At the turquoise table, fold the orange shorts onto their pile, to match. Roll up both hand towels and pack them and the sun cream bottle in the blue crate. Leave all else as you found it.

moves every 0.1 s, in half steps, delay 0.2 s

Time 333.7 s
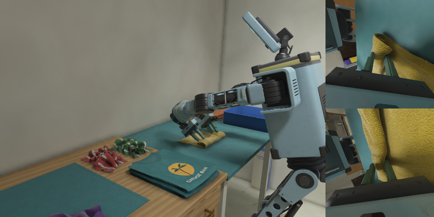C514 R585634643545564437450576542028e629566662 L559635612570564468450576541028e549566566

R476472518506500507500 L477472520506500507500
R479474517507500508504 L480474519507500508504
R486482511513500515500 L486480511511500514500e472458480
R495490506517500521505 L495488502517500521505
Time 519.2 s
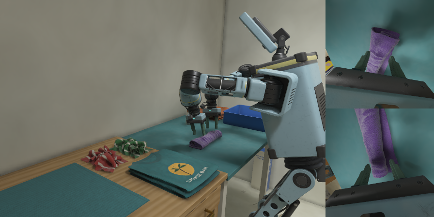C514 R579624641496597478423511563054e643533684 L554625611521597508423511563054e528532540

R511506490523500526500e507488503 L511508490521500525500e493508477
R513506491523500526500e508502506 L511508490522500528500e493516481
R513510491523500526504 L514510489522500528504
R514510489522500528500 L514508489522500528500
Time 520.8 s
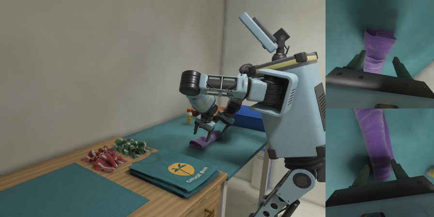C514 R585629636457590510429459558062e643536685 L555629611491594532426472561078e526535536

R501524503497500497500 L499532502491500487500
R502526501497500497500 L501538503490500489497
R500524500497500497500 L500536500490500489500
R498518499497500497491 L501526498492500490489
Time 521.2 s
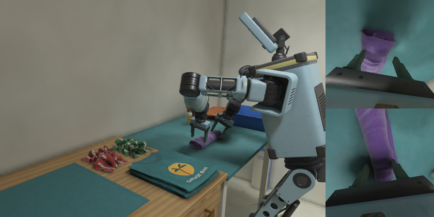C514 R585633636458590509429461559062e643539685 L553633613503597523423487563078e527538538

R497510501 L504512495
R496504505502500501484 L507504494500500500488
R493502506503500503500 L509500491
R492502507501500503490 L509500489501500503490e501490498
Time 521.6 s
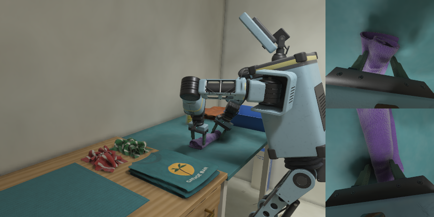C514 R584637636460591507428464559053e642542684 L553639612510598518423496564064e527542540

R492502507e507508503 L511498490503500503490
R492502507498500499490e509512504 L512496492505500504490
R493504506497500497490e505508504 L510498492504500506490
R492500507497500497490 L507494494504500506490
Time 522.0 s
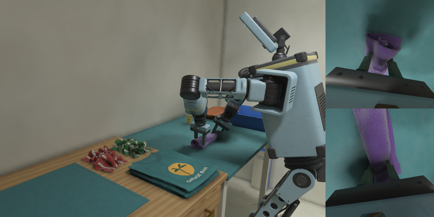C514 R583637638458591508429462559035e643543684 L555638611508598519423494564042e527541539

R496502505496500494490 L507498494505500504490
R496502505494500493490 L504496495505500504490
R497502503493500492490 L504498495504500506490
R499502502495500491490 L503498497504500506490
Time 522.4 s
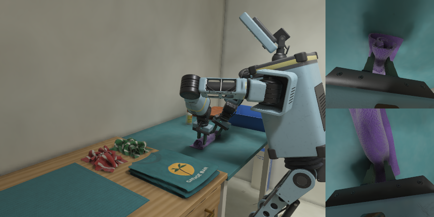C514 R581638639461592506427466560024e644543685 L557637609504597522423489563025e527540538

R499502502496500494490 L501500498503500503490
R499504502499500497491 L500500500500500500490
R501504503500500500491 L500500500498500499491
R502504501500500500491 L500500500500500500491
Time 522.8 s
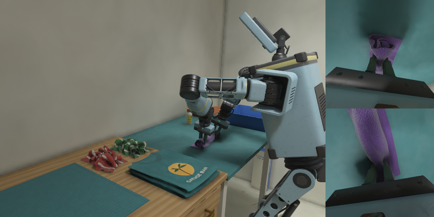C514 R581638639466594502426472561019e643541685 L558637608501597525424484563017e527540537

L500500500500500500492
R502502501499500497500
R505496498492500490500e502496501 L502496496495500496500
R510490493485500480500e507498503 L508494493493500492500
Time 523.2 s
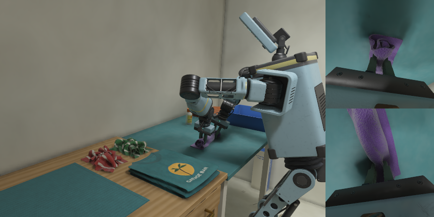C514 R581638639466594502426472561019e643541685 L558637608501597525424485563016e527540538

R514488489480500476500 L511492490492500490500
R518488484480500476500 L514494489490500489500
R523492478480500477500 L521498483488500483500
R530496474481500478500 L527498479485500480500
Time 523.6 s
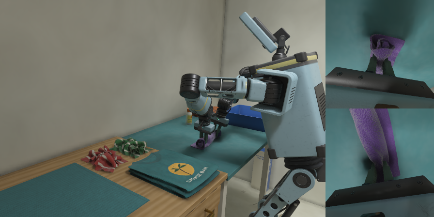C514 R583636638477597493424486563018e644541685 L559636607505598521423491563016e527539538

R532500473481500478500 L525498479483500479500e501502503
R529498476481500478500 L522498481481502478500e500504504
R517498486482500476500 L512498488480502477500
R506498496479500475500 L504498495479500475500
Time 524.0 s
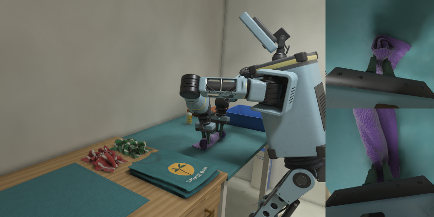C514 R588635633493598480423507564017e645541686 L564635603518598511423507563016e527539537

R497494503477500474500 L498494504479500473500
R493494506477500474500 L496494505479500473500
R490494507479500475500 L493494506479500475500
R490494508479500473500 L492494507479500475500
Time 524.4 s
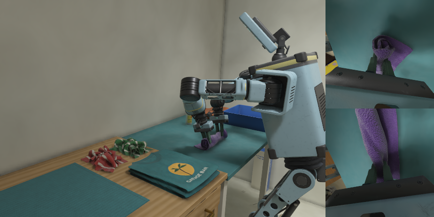C514 R590634632512592464427533560017e644548685 L565634602538592495427533560015e527545540

R489496510479500473500 L492496507479500475500
R489498510479500475500 L492498507479500475500e516528536
R489500510479500475500 L490500507479500475500e519530540
R487500509479500475500 L490500508479500475500e525536542
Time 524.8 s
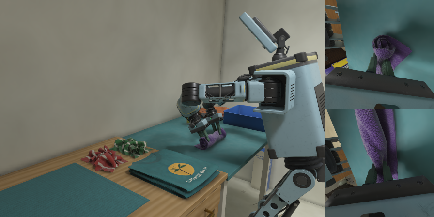C514 R588633633527583452435553555017e640553681 L564633603552584483434552554015e529550544

R486502511480500476500 L489502510480500476500e530540545
R485502513481500478500e452532441 L487502509482500476500e536540547
R483506514485500484500e456526442 L486506511486500483500e534534542
R480506515493500490500e462524448 L485506513493500492500e526524534
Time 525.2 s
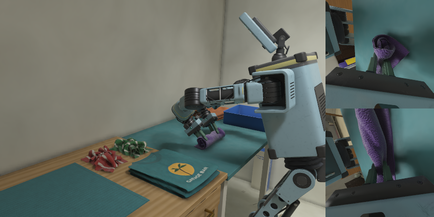C514 R585633636543567439448573543017e630563670 L562633605568567470447573543015e536560556

R482508516498500495500e469526448 L486510511495500496500e523520526
R482506516497500497500e466526434 L486506511497500497500e525518527
R489506510e471522438 L490506507e519514520
Re486512467 L497504503498500499500
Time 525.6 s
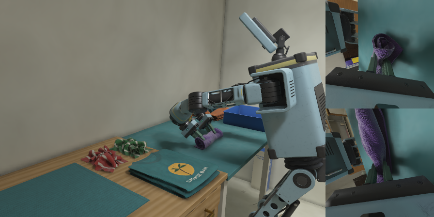C514 R581634639547560436452579539016e622568658 L558635608572560467452579539015e542565563

R499498502 L500500500
hold
hold
R499500502500500500510 L498498499500500500510
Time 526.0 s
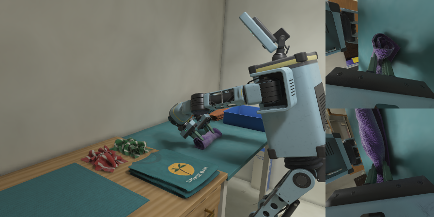C514 R580635640547560435453579539016e620570653 L558635608573560466453579538015e543565564

R499498502502500501500 L500498500502500501500
R502496501503500503512 L500496500502500501516
R501492503 L499492502503500503500
R499488502503500503500 L497488503503500503500
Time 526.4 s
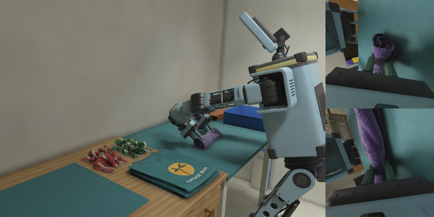C514 R580635640547560436453579539027e620569654 L558635608572560466452579539025e543565563

R490482507506500507500 L490484508504500506500
R483478514508500510503 L482480516507500508503
R479474517508500510500 L478472519509500509500
R482474516508500510505 L479472517508500510500
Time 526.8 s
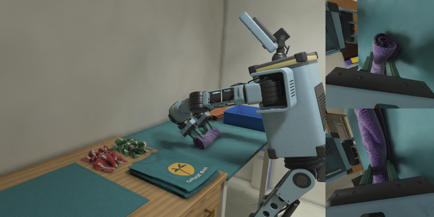C514 R579632641545564437450576541035e623565661 L557633609571563468450577541033e541562562

R487476509514500513500 L483472508510500516500
R492480503518498517505 L489476495513502519500
R497482497522498519500 L493474486514502522500e463444452
R499484493522498519505 L496476480514500522503e466442449
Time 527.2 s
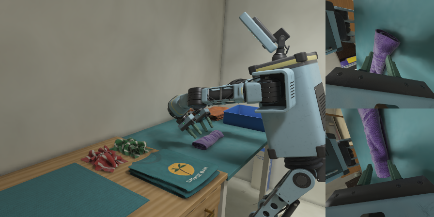C514 R575627644539572443443568547043e625558666 L552627612565571472444569546036e538556560

R502484492519498520500 L496474476514500522500
R500484491519498520504 L494474471514502522500
R501486489520498518500 L494474469515502520500
R501488487520498518505 L493474466517502521500
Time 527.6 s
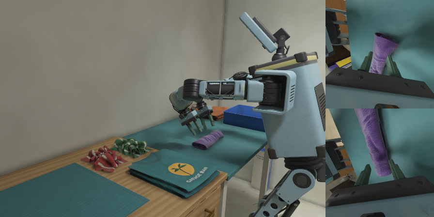C514 R575623643528585456434551555053e631547675 L551622609552583480434553553039e530544549

R501492487521498521500 L492474464516502523500
R500496485521498521507 L493472462514502522500
R499502484523500517500 L492470459512500521503e494450440
R496504480526500516507 L489470453512500523504e497452435
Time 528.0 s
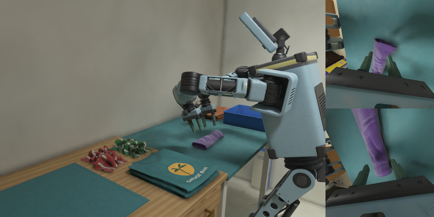C514 R575621640515594470427531560062e634538678 L549616602537592490428535559039e526535535

R494504475527500517500e480456477 L486468443513500526500e501458426
R492506470527500519507e475456469 L485468436513502526500
R490506465525500518500 L483464431511502525500
R489510462525500518507 L483466426511500525503
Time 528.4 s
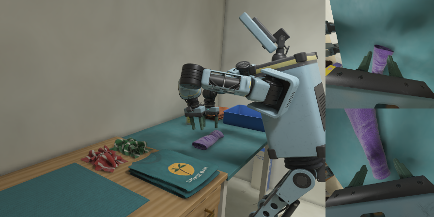C514 R574621636503599488424510564076e633530676 L547609592520598499423516562043e525525521

R489514457525500518500 L482466419511500525500e517508387
R488512459525500518500 L483466422510500522500e521522382
R493508473515500511500 L490480449507500514500
R498502490505500502500 L497492483
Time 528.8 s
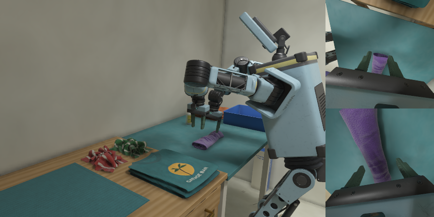C514 R572623627489599506424488563090e625523666 L543602576501600508423496563046e528522499

R500502504
R500502504500500500500
hold
hold
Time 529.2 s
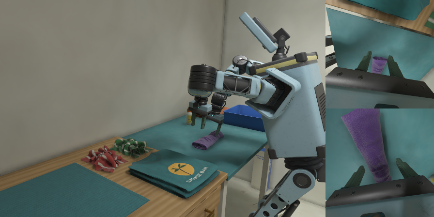C514 R571624624485598513424480562090e621522661 L542599569495599511423489563046e531524489

hold
hold
hold
hold
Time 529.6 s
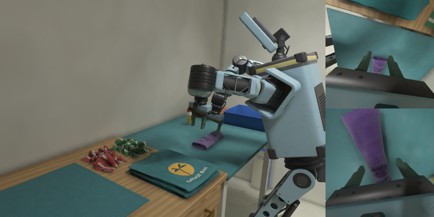C514 R571624624484598513424480562090e621522661 L542599569495599511423489563046e530524489

hold
R499530488497500497504
R497560477494500493503
R498562481494500493500e481548485
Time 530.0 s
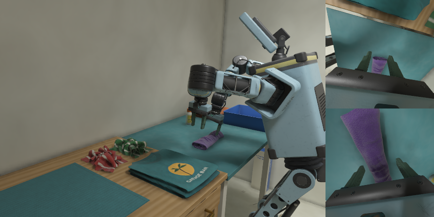C514 R571625624484598513424480562090e621522661 L542599569495599511423490563046e530524490

R497544492495500496500e489534491
R499532497495500496500e495526498 L500500500
R503526499494500493477
R500514500495500496500
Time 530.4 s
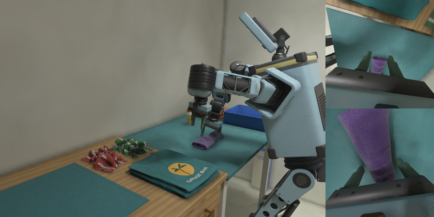C514 R571637620489599509424486563093e618531659 L542599569495599511423490563046e530524490

R500506500495500496473
R500498500496500494500
R500492500494500493490
R500486500493500492490
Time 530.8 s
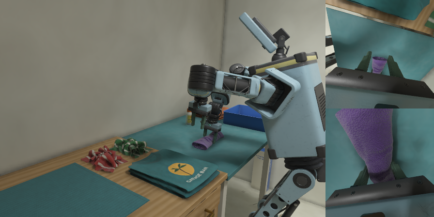C514 R571639620493600505423491563053e618535659 L542599569495599511423489563046e530524490

R500480500492500490490
R500482500493500492490
R501488498495500496490
R500492500497500497490
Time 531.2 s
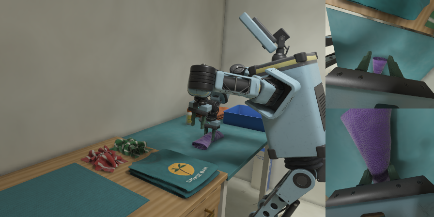C514 R571636620500600500423499564033e619535661 L542599569495599511423490563046e530524490

R500494500499500497490
R500498500498500499490
R500500500500500500490
R500500500500500500490
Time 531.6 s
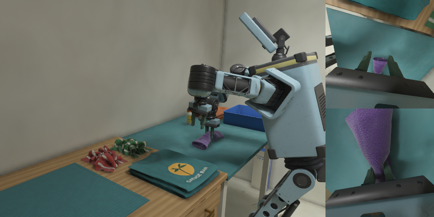C514 R571634620502600498423502563019e620535662 L542599569495599511423490563046e530524490

R500500500500500500491
R500500500500500500491
R500500500500500500491
R500496500
R502480501497500497500
R504460502494500493500
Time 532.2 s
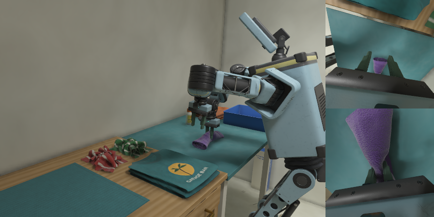C514 R571634620502600498423503563017e620536662 L542599569495599511423490563046e530524490

R505452502493500492500
R508450506493500492500
R510452507493500490500
R511452509493500490500
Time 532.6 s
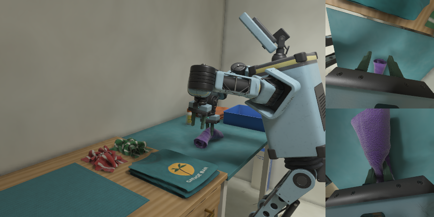C514 R571628621505600495423507563017e621533664 L542599569495599511423490563046e530524490

R516454514493500490500
R521452516491500491500e520476518
R526454521491500491500
R531452528493500492500
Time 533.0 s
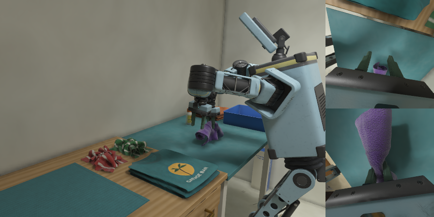C514 R574617623512599491424515563017e625528668 L542599569495599511423490563046e530524489

R540456534493500490500
R542452537493500490500
R547454541493500490500
R547456541493500492500
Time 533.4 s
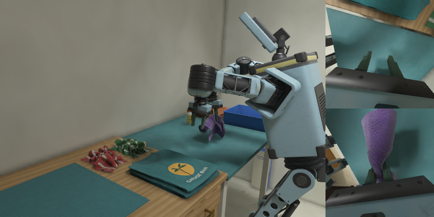C514 R580607629517597486425522562017e632523674 L542599569495599511423490563046e530524490

R530474525
R511492509497500497500
R500500500
hold
